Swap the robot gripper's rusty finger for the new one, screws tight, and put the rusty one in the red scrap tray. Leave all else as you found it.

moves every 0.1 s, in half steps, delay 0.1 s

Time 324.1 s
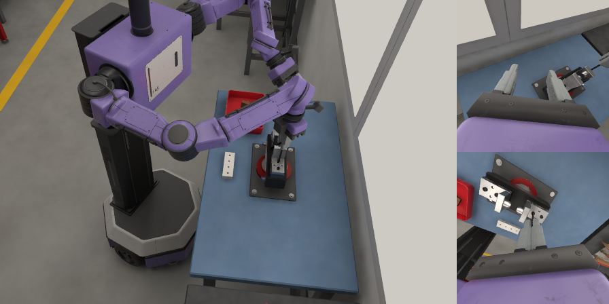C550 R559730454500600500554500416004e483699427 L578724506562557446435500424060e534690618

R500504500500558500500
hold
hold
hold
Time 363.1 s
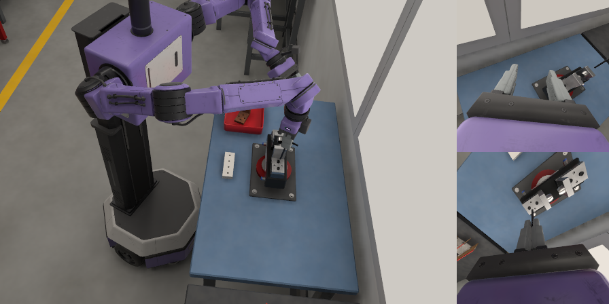C550 R560723448500600500540500592005e478667430 L578724506562557446435500424060e534691618

R500500494500408500500e504524487
R499500499500408500500
R499500504500408500500
R497500506499414499500
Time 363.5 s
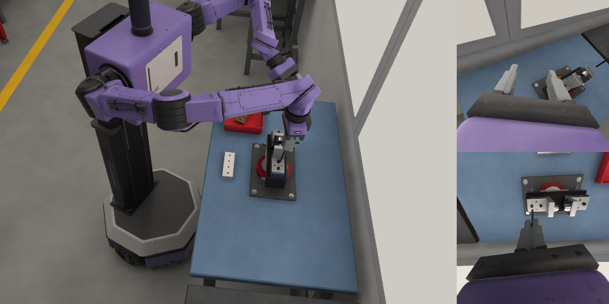C550 R560723447500600500487500599005e478671428 L578724506562557446435500424060e534691618

R497504506499438499500
R497508503
R499508501
hold
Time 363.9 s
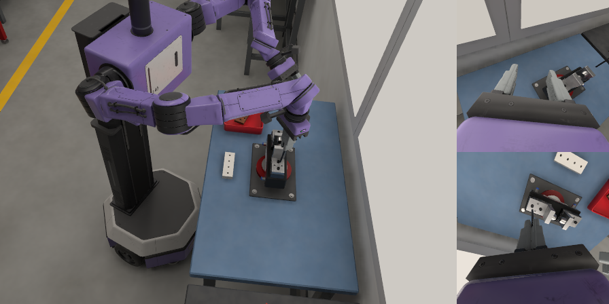C550 R560724448500600500455500589005e478673427 L578724506562557446435500424060e534691618

hold
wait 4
R499506499501500501500
R500514497501498501500
R500526497e500518492
